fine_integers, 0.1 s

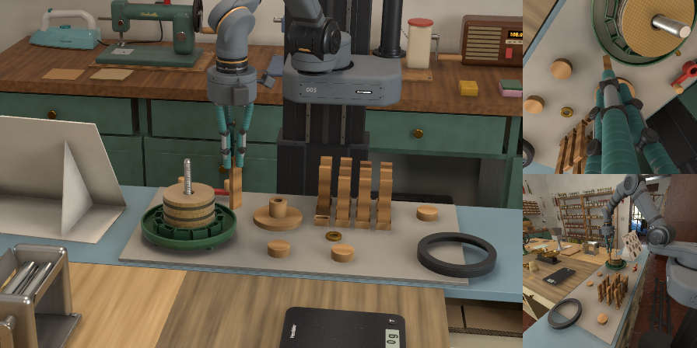R 572 -161 198, -1 0 -100, -12 -99 0, 14. Camera 2239 97 894, -91 -11 -40, -12 99 1
57242,-16081,19823,31349,-1814,-100,1448

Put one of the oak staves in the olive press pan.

59069,-19372,18823,31451,-446,74,884
